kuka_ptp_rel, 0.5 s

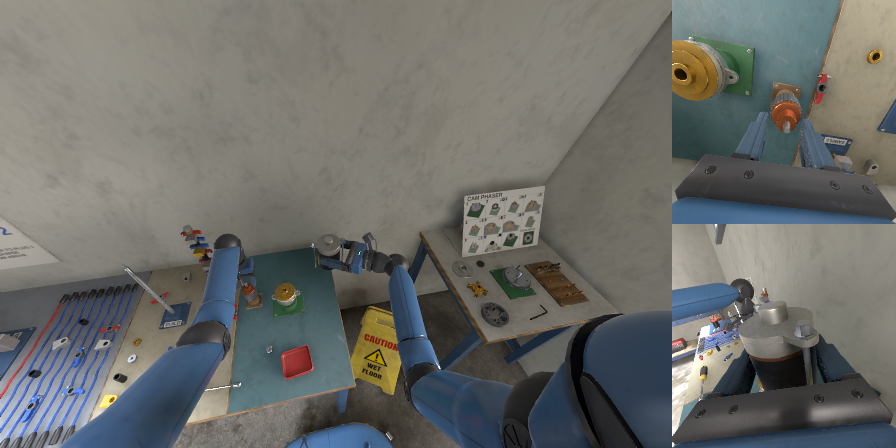R joints 8 12 86 82 -69 99, 617 -85 307, 49 87 -9, 87 -50 0, 75. L joints 1 38 50 0 -88 -1, 653 227 141, 0 0 -100, 0 100 0, 44. Torso joints 790. Base. Camera 114 -15 938, 70 -13 -70, -18 -98 0

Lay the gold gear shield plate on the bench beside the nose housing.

R: PTP_REL {A1 -0.06, A2 0.08, A3 -0.14, A4 -0.03, A5 0.06, A6 -0.02}
R: GRIP(65.2)
L: PTP_REL {A1 -8.70, A2 -4.00, A3 10.46, A4 -0.07, A5 -6.66, A6 8.69}
L: GRIP(49.7)
